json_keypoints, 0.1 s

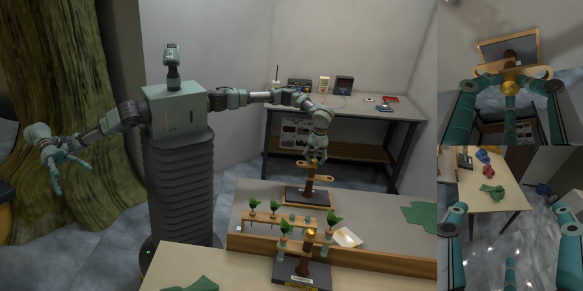R 287 -504 355, 83 33 -45, 34 -94 -6, 142, tips 0 -82 147, 71 41 147, -71 41 147. L 426 550 238, 0 0 -100, -29 -96 0, 27, tips 0 21 145, 19 -11 146, -19 -11 146. Base. Camera 1378 -423 1058, -78 38 -50, 43 90 2
{"right": {"points": [187.8, -544.4, 408.3, 259.4, -428.3, 359.7, 315.2, -580.1, 349.5], "thumb": [0.0, -81.8, 146.7], "index": [70.7, 40.8, 146.7], "middle": [-70.7, 40.8, 146.7]}, "left": {"points": [426.1, 549.6, 358.2, 419.2, 527.0, 238.3, 432.9, 572.1, 238.2], "thumb": [0.0, 20.9, 145.2], "index": [18.9, -10.6, 145.5], "middle": [-19.3, -10.7, 145.9]}, "base": [0.0, 0.0, 0.000]}

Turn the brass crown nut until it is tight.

{"right": {"points": [187.9, -544.5, 408.2, 259.6, -428.4, 359.7, 315.4, -580.2, 349.5]}, "left": {"points": [425.8, 549.3, 358.1, 413.3, 538.7, 238.1, 437.8, 559.9, 238.0], "thumb": [0.0, -0.1, 134.1], "index": [-8.2, 4.9, 127.8], "middle": [8.4, 5.0, 127.7]}}
